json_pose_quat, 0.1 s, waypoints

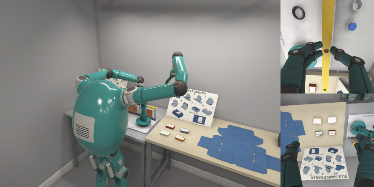R 306 -426 447, -1 1 -100, 0 100 1, 126, tips 0 -75 146, 12 74 147, -12 74 147. L 498 -19 142, -2 1 -100, 100 0 -2, 14, tips 0 14 145, 12 -17 147, -12 -17 147. Base. Camera -992 -867 985, 80 45 -40, 49 -87 1
{"right": {"position": [0.306, -0.426, 0.447], "rotation": [0.004, 0.001, -1.000, -0.004], "gripper": 0.126, "thumb": [0.000, -0.075, 0.146], "index": [0.012, 0.074, 0.147], "middle": [-0.012, 0.074, 0.147]}, "left": {"position": [0.498, -0.019, 0.142], "rotation": [0.012, -0.708, -0.707, 0.005], "gripper": 0.014, "thumb": [0.000, 0.014, 0.145], "index": [0.012, -0.017, 0.147], "middle": [-0.012, -0.017, 0.147]}, "base": [0.000, 0.000, 0.000]}

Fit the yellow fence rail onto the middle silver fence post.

{"right": {"position": [0.307, -0.426, 0.447], "rotation": [-0.002, 0.000, -1.000, 0.000]}, "left": {"position": [0.498, -0.019, 0.139], "rotation": [0.015, -0.708, -0.706, 0.016], "gripper": 0.001, "thumb": [0.000, -0.006, 0.135], "index": [0.012, -0.001, 0.141], "middle": [-0.012, 0.000, 0.140]}}
